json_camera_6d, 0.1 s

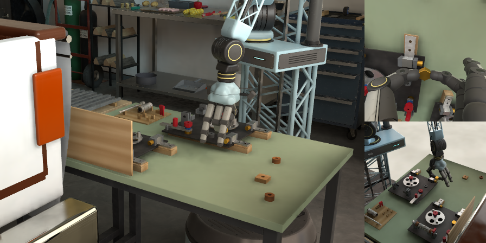R 140 32 1803, -3 95 31, -45 27 -85, 20, tips 0 -24 157, 30 99 175, 0 19 159, -30 99 175. Base. Camera 674, 2 -95 -32
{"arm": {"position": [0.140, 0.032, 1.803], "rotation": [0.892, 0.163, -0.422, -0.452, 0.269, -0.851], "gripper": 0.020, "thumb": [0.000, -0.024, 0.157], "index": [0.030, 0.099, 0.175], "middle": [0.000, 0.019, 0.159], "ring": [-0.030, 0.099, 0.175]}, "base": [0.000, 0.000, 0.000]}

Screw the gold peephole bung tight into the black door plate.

{"arm": {"position": [0.120, 0.022, 1.846], "rotation": [0.937, 0.131, -0.323, -0.348, 0.286, -0.893], "gripper": 0.006, "thumb": [0.000, -0.017, 0.154], "index": [0.030, 0.099, 0.175], "middle": [0.000, 0.007, 0.154], "ring": [-0.030, 0.099, 0.175]}, "base": [0.000, 0.000, 0.000]}
